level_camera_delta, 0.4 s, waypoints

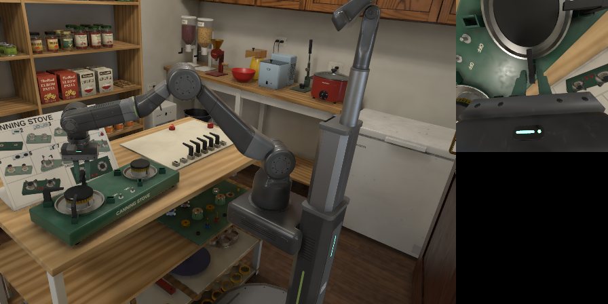R -465 619 1069, 0 100 -1, -98 0 -22, 19. Base. Camera 732, 3 42 91, 100 -7 0

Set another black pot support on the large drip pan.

R508458510500507500500 B500500500
